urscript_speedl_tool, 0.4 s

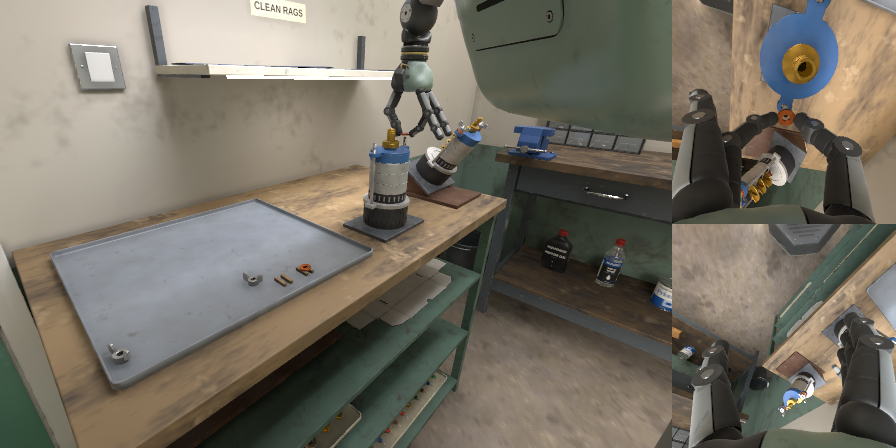R 394 -19 608, 0 100 0, -100 0 -1, 126, tips 0 -75 145, 23 74 147, 0 74 147, -23 74 147. L 169 113 814, -1 100 0, -84 0 55, 16, tips 0 20 144, 23 -86 142, 0 -14 145, -23 -91 139. Base. Camera 343, 1 40 92, 100 -2 0

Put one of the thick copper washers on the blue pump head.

speedl(in_tool([0.000, 0.000, 0.000, 0.00, 0.00, 0.00]), a=5) # right
rq_move(0) # right
set_thumb([0.000, 0.000, 0.000]) # right
set_index([0.000, 0.000, 0.000]) # right
set_middle([0.000, 0.000, 0.000]) # right
set_ring([0.000, 0.000, 0.000]) # right
speedl(in_tool([-0.001, -0.002, 0.021, 0.00, 0.00, 0.00]), a=5) # left
rq_move(252) # left
set_thumb([0.000, 0.000, 0.000]) # left
set_index([0.000, 0.000, 0.000]) # left
set_middle([0.000, 0.000, 0.000]) # left
set_ring([0.000, 0.000, 0.000]) # left
set_base([0.000, 0.000, 0.000])
